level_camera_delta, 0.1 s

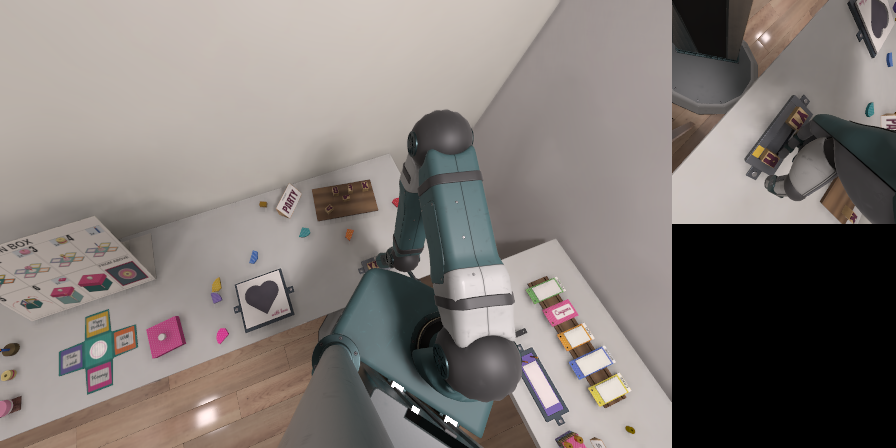R 214 925 235, 56 74 37, -79 61 -2, 18, tips 15 24 124, 16 70 125, 6 44 74. Base. Head 31 69. Camera 984, 0 93 36, 100 0 0

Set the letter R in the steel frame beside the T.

R508500498513542515501t500499500i500500500m500500500 B500500500
